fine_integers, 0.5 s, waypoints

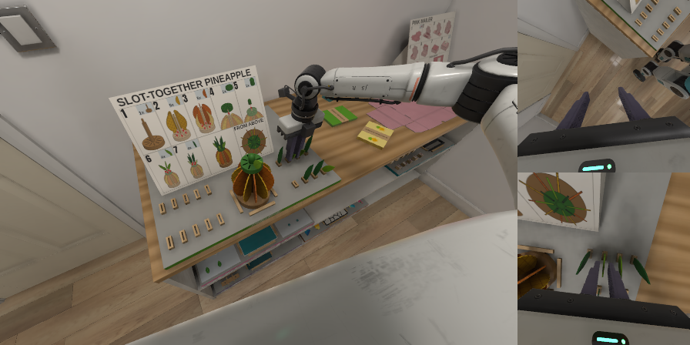R 526 -273 66, 4 0 -100, 18 -98 0, 20. L 407 472 332, 0 0 -100, -57 -82 0, 70. Base. Head -18 52. Camera 142 -23 532, 59 -19 -79, -31 -95 0
52566,-27252,6558,-31282,-2769,-585,1983,40669,47235,33249,-29971,9354,1,6987,0,0,0,-3138,9057

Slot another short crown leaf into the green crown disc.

52566,-27252,5958,-31280,-2773,-670,1983,40680,47217,33236,-29971,9354,5,6987,-8,0,-2,-3136,9057
